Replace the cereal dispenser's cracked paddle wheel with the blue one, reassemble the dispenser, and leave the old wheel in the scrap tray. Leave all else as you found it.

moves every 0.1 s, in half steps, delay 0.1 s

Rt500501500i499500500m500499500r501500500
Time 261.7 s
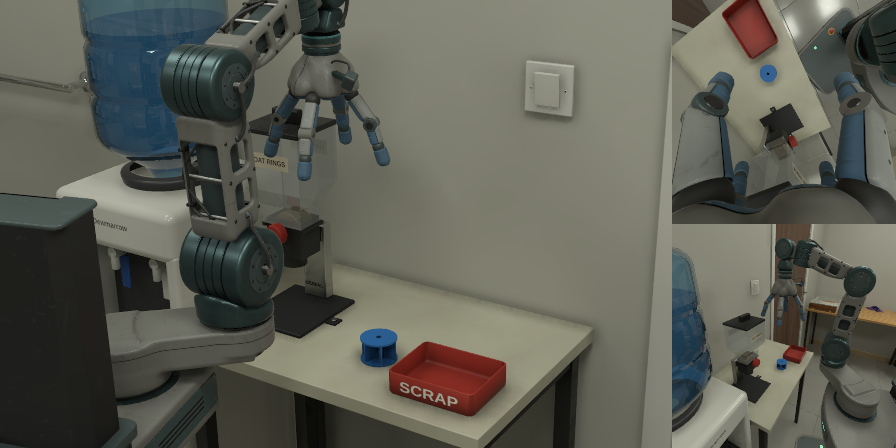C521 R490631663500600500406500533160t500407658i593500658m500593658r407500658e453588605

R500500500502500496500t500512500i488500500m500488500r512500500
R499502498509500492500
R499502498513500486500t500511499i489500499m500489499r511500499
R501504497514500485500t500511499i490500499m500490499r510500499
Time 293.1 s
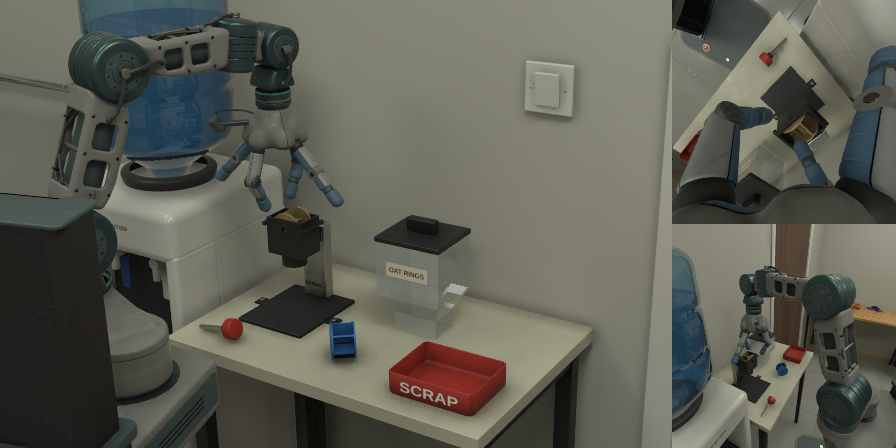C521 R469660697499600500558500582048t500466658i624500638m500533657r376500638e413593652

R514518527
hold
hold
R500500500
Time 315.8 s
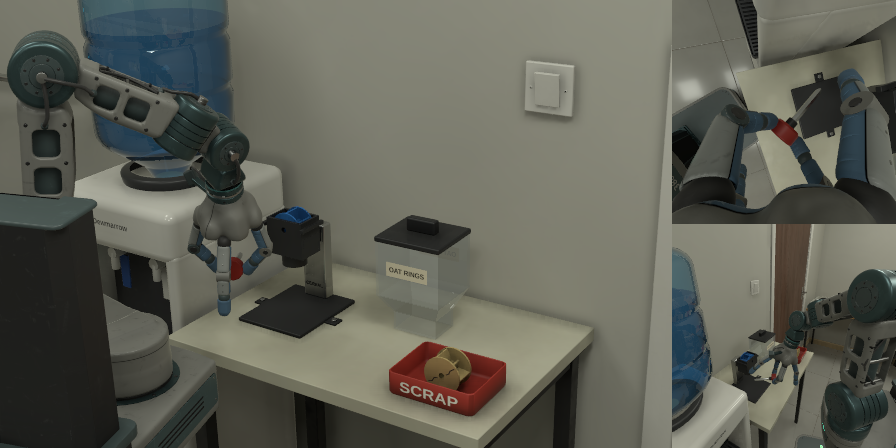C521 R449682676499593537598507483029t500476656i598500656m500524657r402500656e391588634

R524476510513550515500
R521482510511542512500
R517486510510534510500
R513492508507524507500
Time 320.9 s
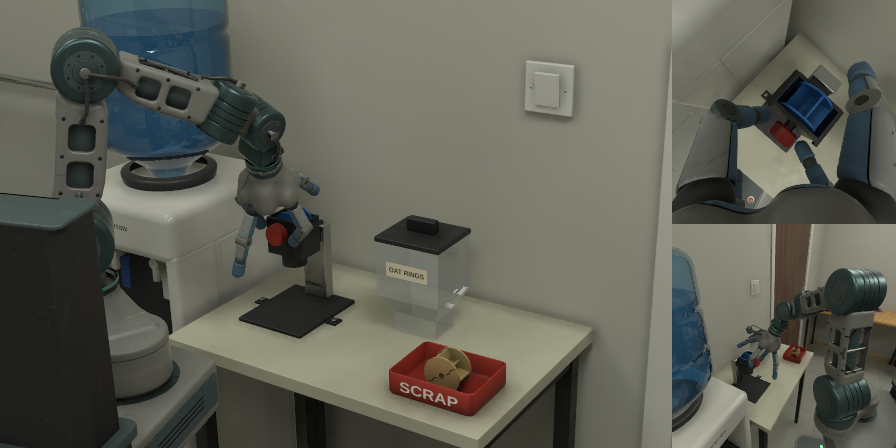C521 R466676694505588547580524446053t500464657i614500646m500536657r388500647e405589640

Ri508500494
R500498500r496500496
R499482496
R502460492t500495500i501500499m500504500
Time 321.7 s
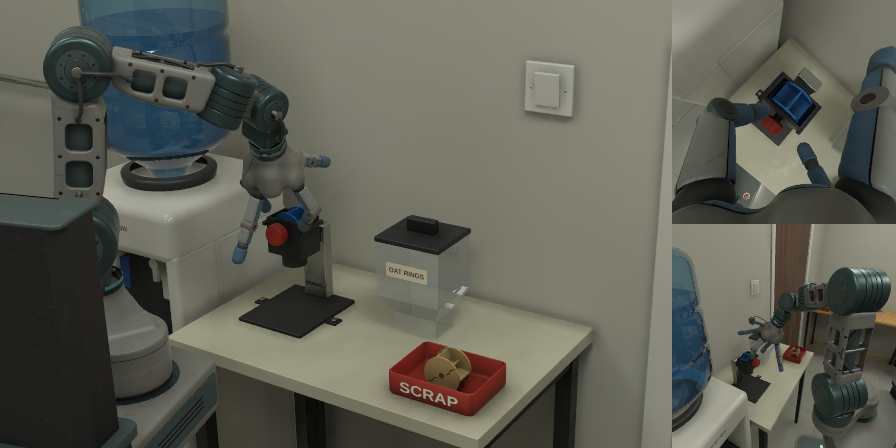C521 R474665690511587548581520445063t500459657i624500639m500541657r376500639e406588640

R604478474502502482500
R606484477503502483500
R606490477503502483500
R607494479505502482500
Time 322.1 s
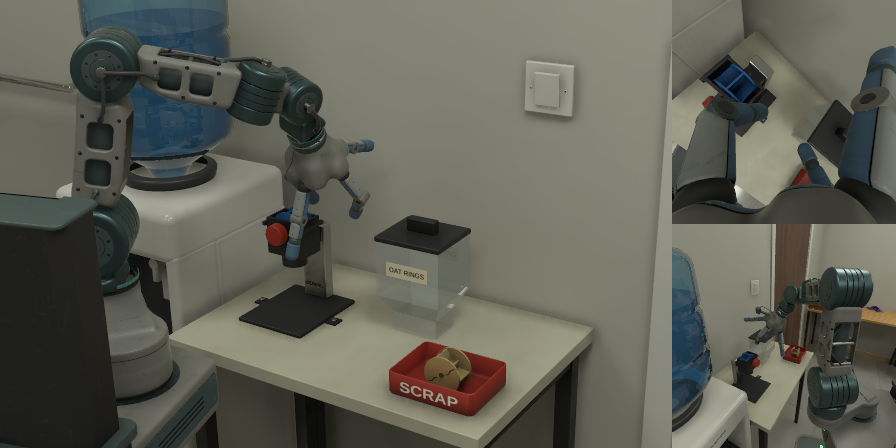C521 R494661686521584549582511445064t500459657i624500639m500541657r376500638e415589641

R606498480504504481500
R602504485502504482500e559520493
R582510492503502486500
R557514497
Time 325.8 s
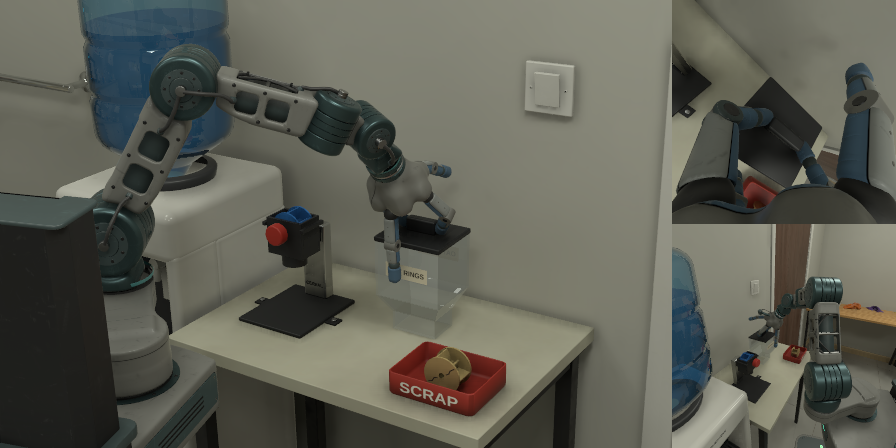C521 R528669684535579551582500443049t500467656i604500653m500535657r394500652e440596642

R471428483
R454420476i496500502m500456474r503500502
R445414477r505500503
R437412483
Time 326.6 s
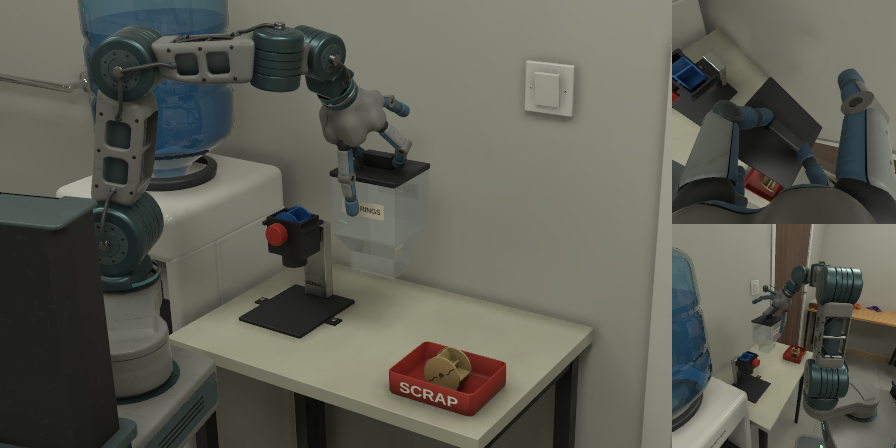C521 R507635679536579550582499443049t500467656i598500656m500535657r398500654e418588642

R426424530r501500500
R426434544501498504500
R428444557500498507500
R435458572497500509500r503500501
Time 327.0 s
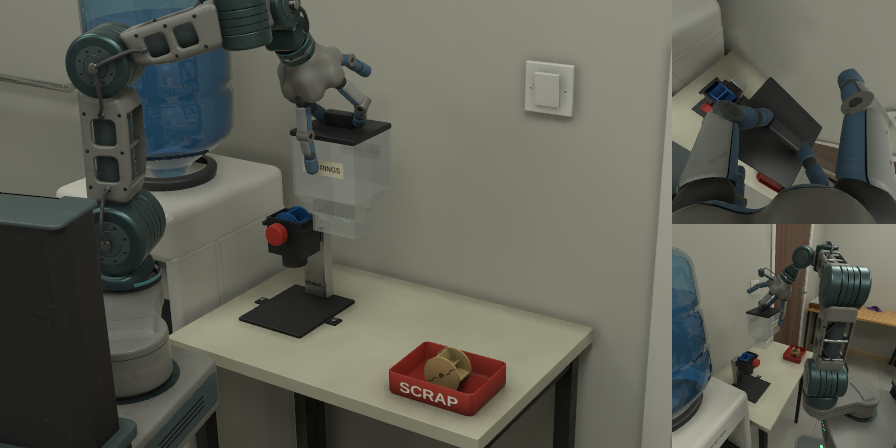C521 R491620686535579550582500443049t500467656i598500656m500535657r399500654e412587643

R441472583495500511500
R453494579498500511500
R468512563500500510500
R483524539
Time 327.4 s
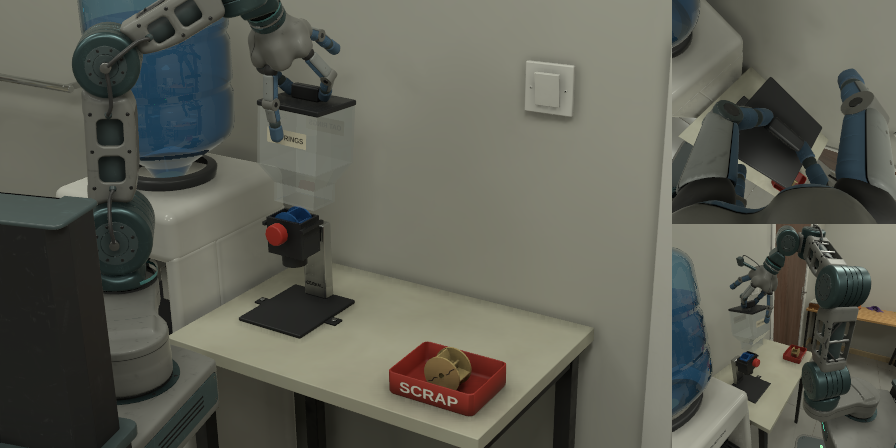C521 R481616701530583548582504442049t500467656i598500656m500535657r402500655e413588644

R496530515
R500522500500500500500
R502508496
hold
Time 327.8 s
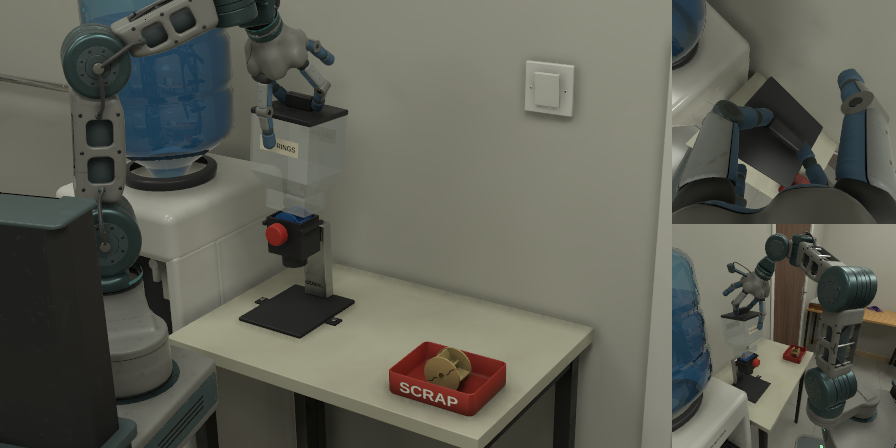C521 R478622706527584547582506442049t500467656i598500656m500535657r402500655e408588643

hold
R499500498
R500504500
R498506501501502497500
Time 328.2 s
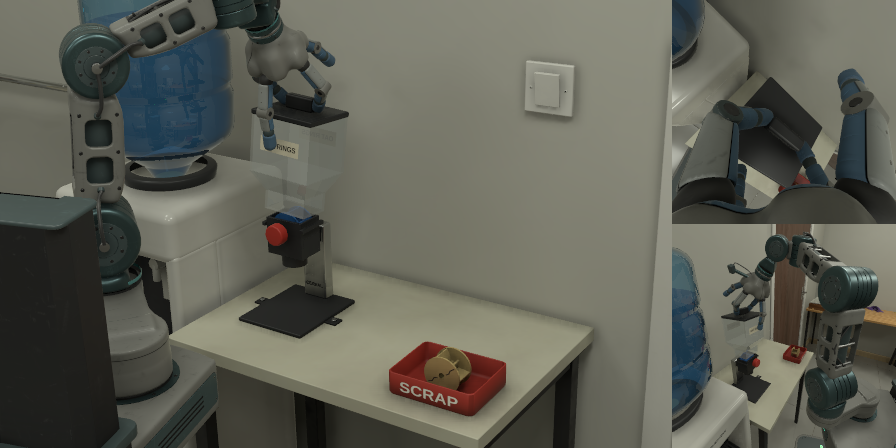C521 R479622706527584547581506442049t500467656i598500656m500535657r402500655e408588643

R497508499
R494506495
R495504493
R494500492
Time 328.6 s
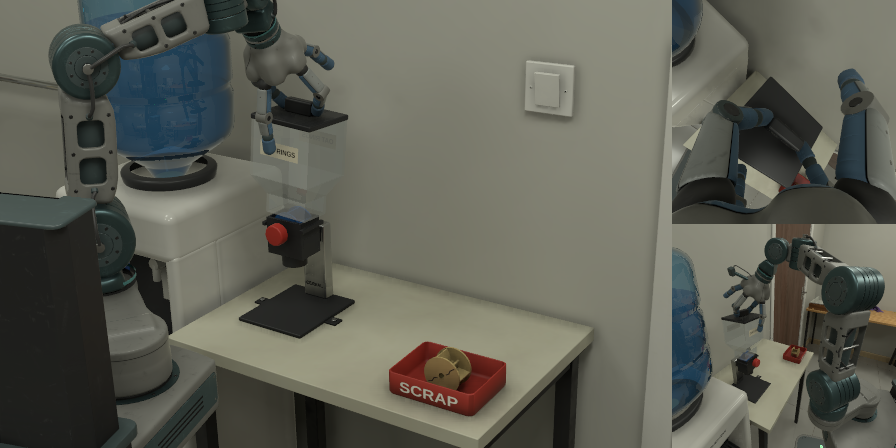C521 R478624705529583547581505442049t500467656i598500656m500535657r402500655e404588642

R492498496
R491498501
R491502504
R492504503499500498500
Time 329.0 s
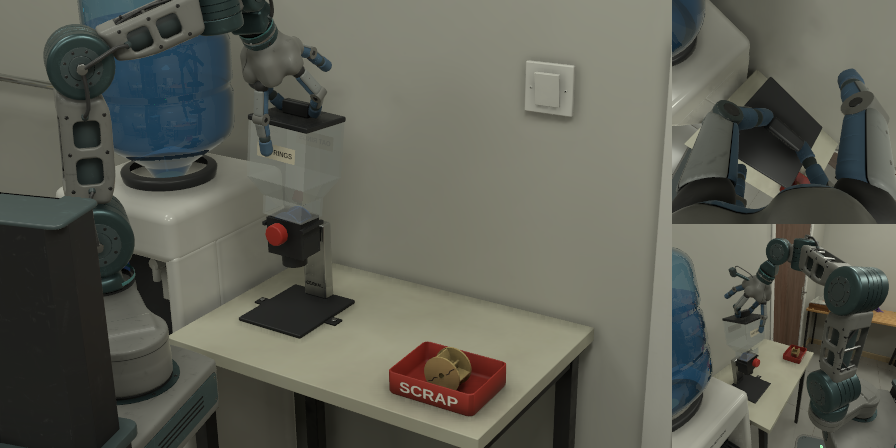C521 R476624705529583547581505442049t500467656i598500656m500535657r402500655e402587641

R493506500501500497500
R492506498502500496500
R491504497502500496500
R491502497503500493500
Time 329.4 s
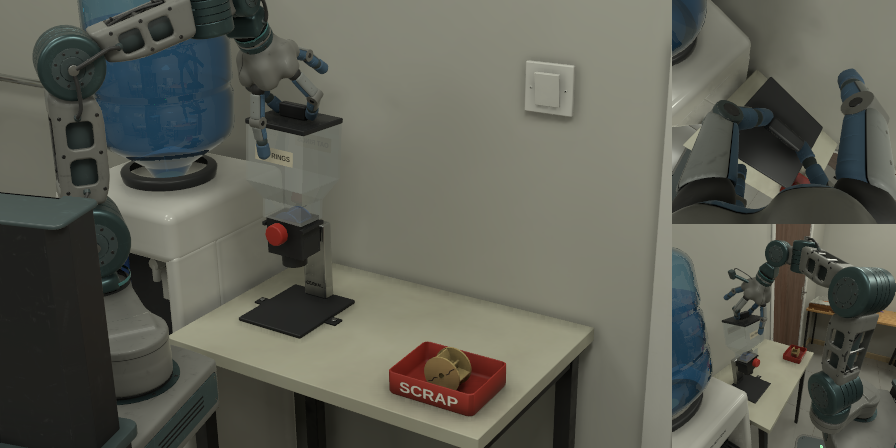C521 R475625705531582548581503442049t500467656i598500656m500535657r402500655e397587639

R491504497503502493500
R488504494503502493500
R489502495503500493500
R489502495504500495500
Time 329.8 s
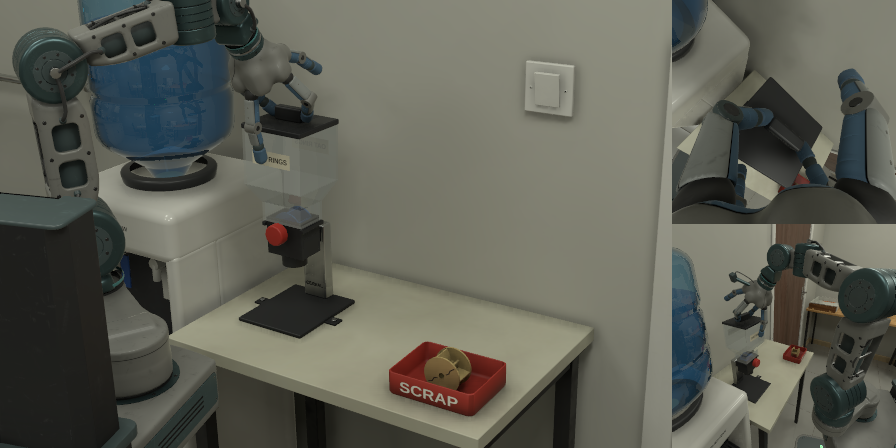C521 R473626704535580549581500441049t500467656i598500656m500535657r402500655e391588637

R495502496501500497500
hold
R500500500500500500500
hold
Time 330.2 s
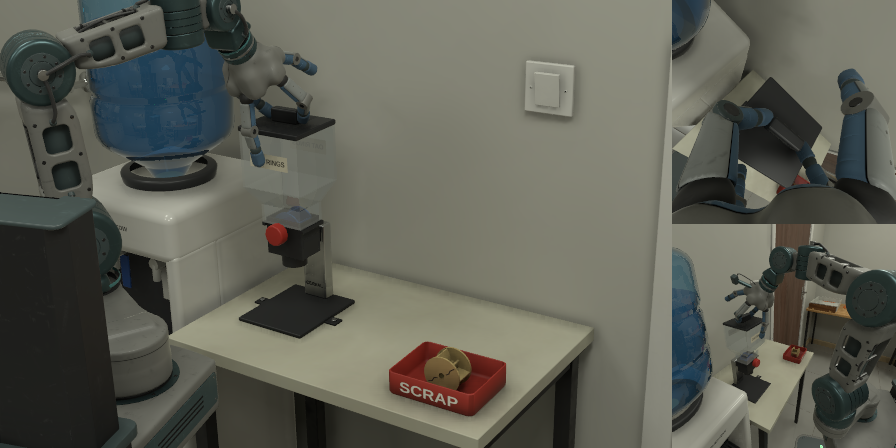C521 R472626704537579549581499442049t500467656i598500656m500535657r402500655e389588636

Rt500523490m500461479r501500500
Rt500510497m500482494r501500500
R500498500t500499500m500501500r499500500
Rt500497500m500503500r499500500
Rt500496500m500504500
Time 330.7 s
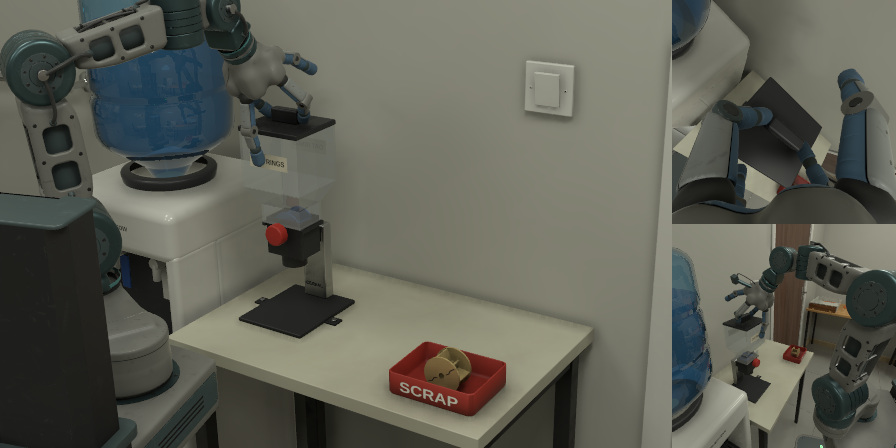C521 R472626704537579550581499441054t500465656i598500656m500538657r402500655e389588636

Rt500487500i511500494m500512500r489500494
Rt500487501i517500490r483500490
Ri518500489m500508500r482500489
Ri515500489r485500489
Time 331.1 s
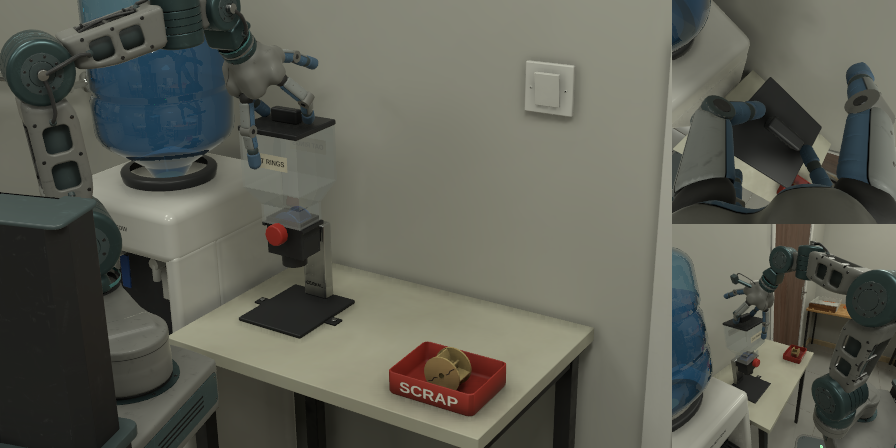C521 R472626704537579550581499441077t500452657i612500648m500548657r387500647e389588636

Rt500496500i511500491m500503500r490500492
R500486500t500494500m500505500r493500494
R501468497t500501500i504500496m500499500
R501458480500510500500t500506499i502500498m500493499r499500499
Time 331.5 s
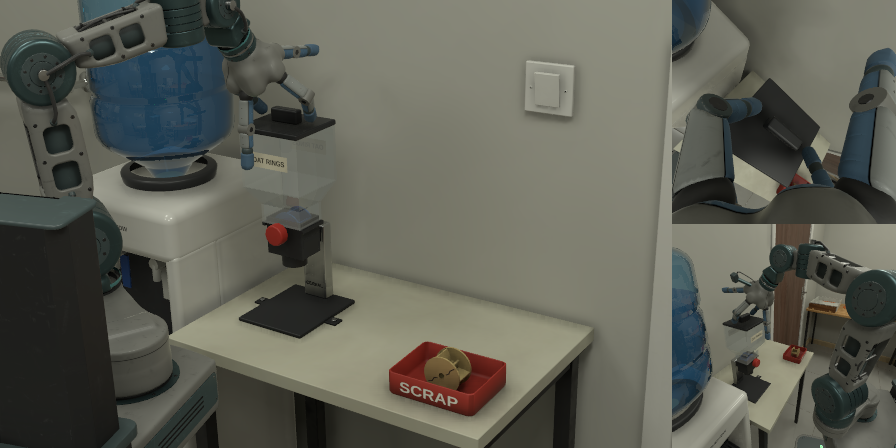C521 R472623704537579550581499441085t500448657i623500639m500552657r377500639e390588636

R501460460499520503500t500511499i499500501m500484498r502500502
R498460438499524503500t500506499i499500501m500490498e481500494
R501464424500526500500t500499500i499500500m500501500r500500499e478500493
R500468420500526500500t500482501i501500499m500521502r498500498
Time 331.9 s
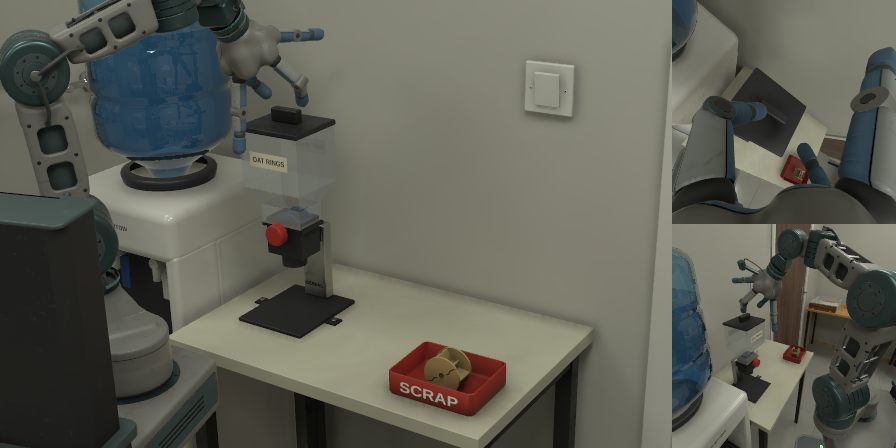C521 R472615691544579543570500429065t500456656i622500640m500540656r378500640e386588635

R500472427500526500500t500479501i502500498m500524502
R501478441500522500500
R499482457500516500500t500494500
R500490476
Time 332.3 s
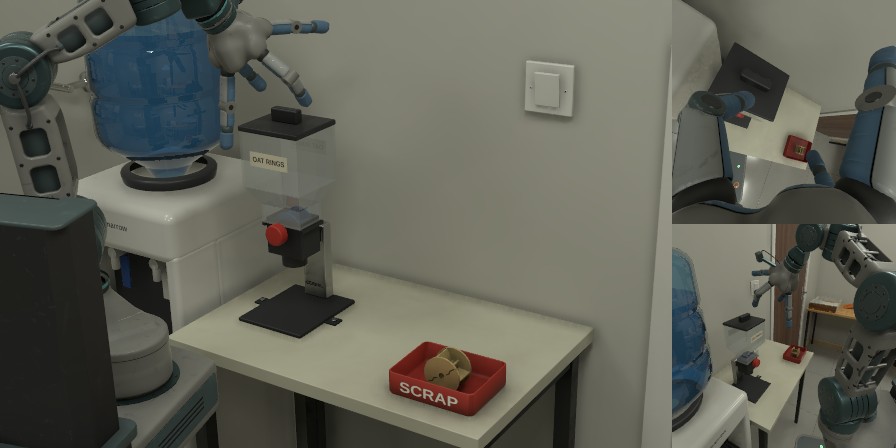C521 R472610678550578536558500419108t500436657i624500638m500563658r376500638e383588635

hold
hold
hold
hold
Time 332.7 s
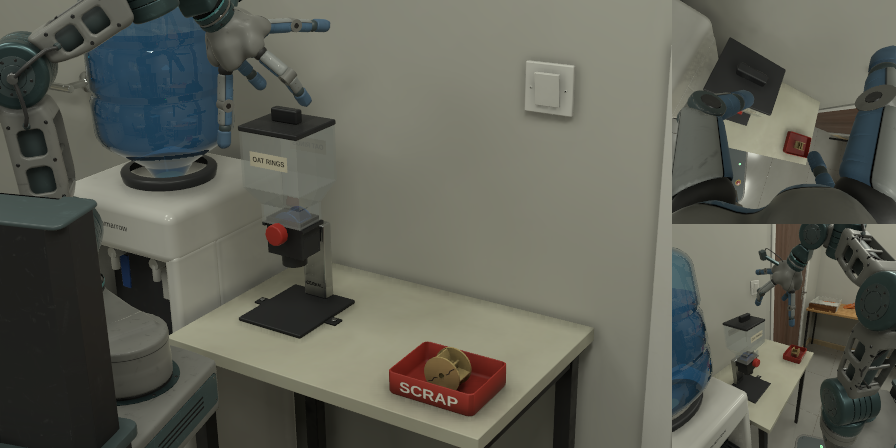C521 R472609677551579535557500418109t500436657i624500638m500564658r376500638e383588634

hold
hold
hold
hold
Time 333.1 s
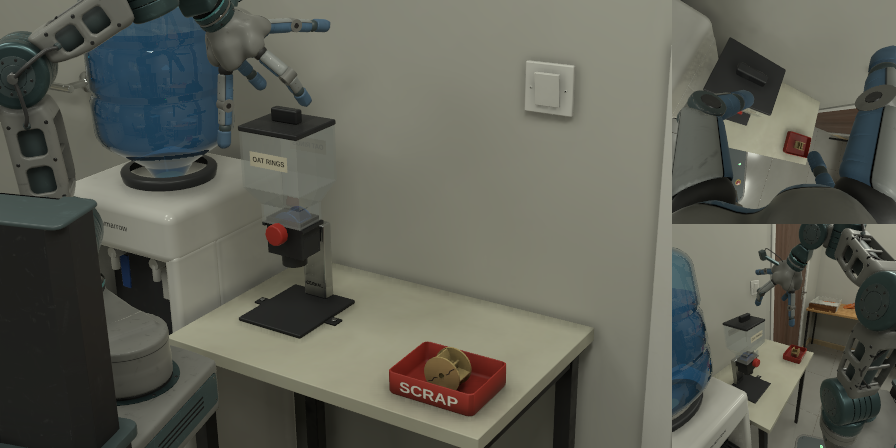C521 R472609677551579535557500418109t500436657i624500638m500564658r376500638e383588634

hold
hold
hold
hold
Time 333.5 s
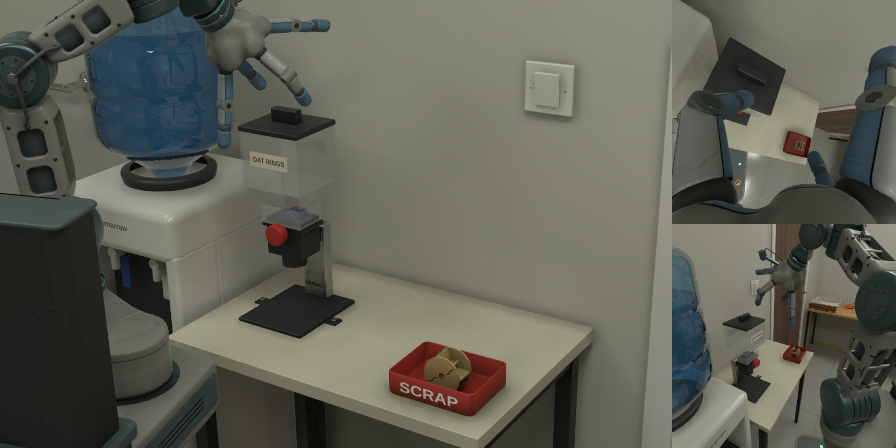C521 R472609677551579535557500418109t500436657i624500638m500564658r376500638e383588634

done
